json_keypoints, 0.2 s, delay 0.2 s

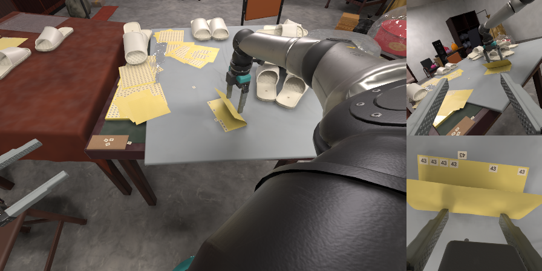R 402 -497 35, 0 0 -100, 95 -31 0, 78. L 413 58 204, 14 -99 0, -95 -13 -28, 80. Camera 67 -49 531, 47 -40 -79, -66 -76 0
{"right": {"points": [402.2, -497.4, 154.7, 355.6, -481.8, 34.8, 448.9, -512.0, 34.7]}, "left": {"points": [395.9, 176.4, 204.0, 365.1, 50.8, 190.2, 460.0, 64.2, 218.7]}}

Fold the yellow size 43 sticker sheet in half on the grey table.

{"right": {"points": [399.9, -497.0, 147.9, 353.6, -480.6, 27.9, 446.3, -512.3, 27.8]}}
